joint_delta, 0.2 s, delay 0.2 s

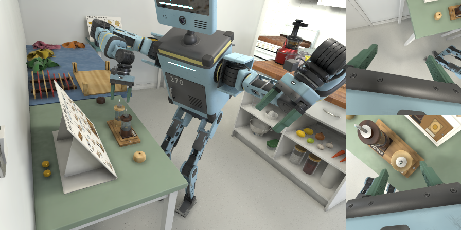R joints 143 52 -114 136 -98 66 56, 416 -176 159, 29 15 -95, 48 -88 1, 71. L joints 117 67 -40 69 96 -115 -40, 497 527 389, 33 -39 -86, -76 -65 0, 110. Torso joints 404. Base. Camera 1127 622 678, -73 -48 -49, -60 80 11

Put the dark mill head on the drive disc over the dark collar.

R488789445563455481210500 L503499500498499498500500 T499 B500500500
